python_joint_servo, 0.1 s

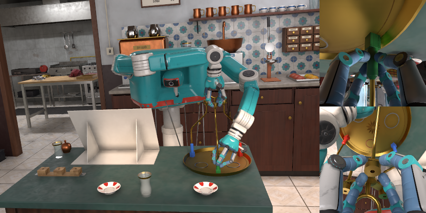R joints 92 21 -69 70 -78 93 43, 457 15 294, -16 10 -98, -89 -44 10, 30, tips 0 -22 123, 22 0 123, 0 21 123, -20 0 122. L joints 71 18 -89 51 -57 40 72, 534 -23 53, 2 -61 -79, 68 59 -44, 11, tips 0 13 123, 15 0 123, 0 -12 124, -12 0 122. Torso joints 486. Base. Camera 1558 -651 575, -91 34 -22, 36 93 -7
right.servo_j([1.613, 0.358, -1.199, 1.224, -1.363, 1.623, 0.748])
right.gripper.move(0.030)
right.move_thumb(0.000, -0.022, 0.123)
right.move_index(0.022, 0.000, 0.123)
right.move_middle(0.000, 0.021, 0.123)
right.move_ring(-0.020, 0.000, 0.122)
left.servo_j([1.238, 0.308, -1.562, 0.890, -0.994, 0.698, 1.256])
left.gripper.move(0.011)
left.move_thumb(0.000, 0.013, 0.123)
left.move_index(0.015, 0.000, 0.123)
left.move_middle(0.000, -0.012, 0.124)
left.move_ring(-0.012, 0.000, 0.122)
torso.move(0.486)
base.move(0.000, 0.000, 0.000)

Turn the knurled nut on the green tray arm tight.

right.servo_j([1.631, 0.359, -1.216, 1.246, -1.389, 1.619, 0.778])
right.gripper.move(0.020)
right.move_thumb(0.000, -0.018, 0.123)
right.move_index(0.016, 0.000, 0.123)
right.move_middle(0.000, 0.017, 0.123)
right.move_ring(-0.018, 0.000, 0.123)
left.servo_j([1.223, 0.302, -1.555, 0.877, -0.993, 0.692, 1.235])
left.gripper.move(0.000)
left.move_thumb(0.003, -0.007, 0.112)
left.move_index(-0.018, -0.003, 0.100)
left.move_middle(0.008, 0.023, 0.094)
left.move_ring(0.016, -0.002, 0.099)
